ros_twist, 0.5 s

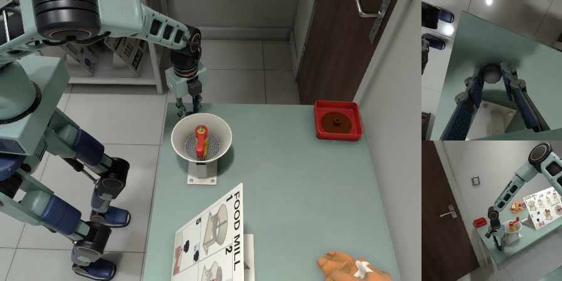R 442 153 34, 0 0 -100, 75 66 -1, 32. Camera 614 -530 888, -9 57 -82, 99 14 -2

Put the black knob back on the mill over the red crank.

twist: {linear: {x: 0.000, y: 0.000, z: 0.133}, angular: {x: 0.00, y: 0.00, z: 0.00}}
gripper: {position: 0.000}
